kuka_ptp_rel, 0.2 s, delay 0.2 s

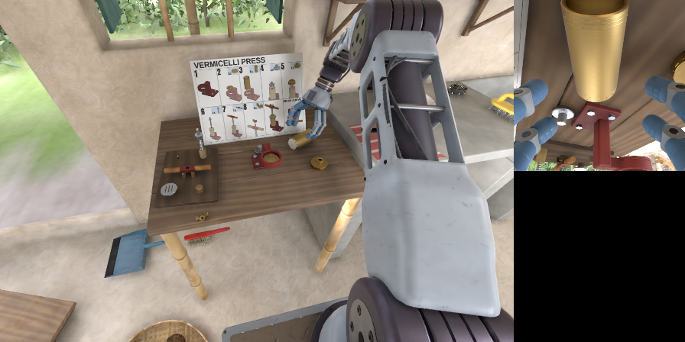R joints 19 60 59 20 82 128, 944 -134 82, -20 43 -88, -90 -44 -1, 79, tips 19 -50 147, 18 45 147, -18 46 147, -18 -46 147. Torso joints 356. Camera 309 173 568, 68 -15 -72, -21 -98 0

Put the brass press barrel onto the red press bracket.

GRIP(48.9)
SET_thumb({thumb_x 0.0, thumb_y 3.5, thumb_z -0.5})
SET_index({index_x 0.0, index_y -8.1, index_z -2.1})
SET_middle({middle_x 0.0, middle_y -9.0, middle_z -1.6})
SET_ring({ring_x 0.0, ring_y 9.0, ring_z -1.6})
